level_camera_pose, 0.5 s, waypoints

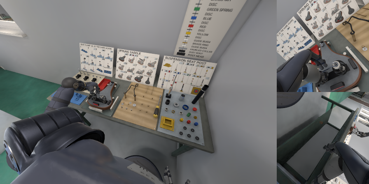R 233 745 -11, 52 30 80, -86 22 47, 96, tips 15 -12 123, 21 106 124, 4 106 125, -13 107 122, -28 104 102. L -315 529 447, 0 100 1, -25 0 -97, 11, tips 15 -34 125, 24 -60 126, 6 -59 126, -9 -41 63, -21 -38 57. Head 32 49. Camera 1447, 0 75 66, 100 0 0
R558686247552530580414522547096t500500500i500500500m500500500r500500500l500500500 L421632362500600501475500403011t500500500i500500500m500500500r500500500l500500500 E500500

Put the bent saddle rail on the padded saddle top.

R558686247551530580414522547096 L423623364500600500475500403050t500524500i500477500m500476500r499501502l500500501 E501501
